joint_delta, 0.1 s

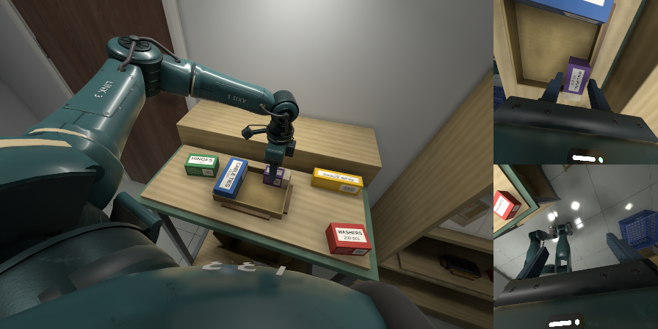R joints -9 110 30 133 -62 90 -130, 292 -297 271, 0 0 -100, 0 -100 0, 110. L joints 98 41 -113 98 -86 71 -20, 476 195 80, 1 -1 -100, 97 26 0, 47. Torso joints 401. Base. Head 34 46. Camera 97 45 511, 58 39 -71, 56 -83 0

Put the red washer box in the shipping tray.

R500499500500500500500500 L521498515513516525487500 B500500500 E499500
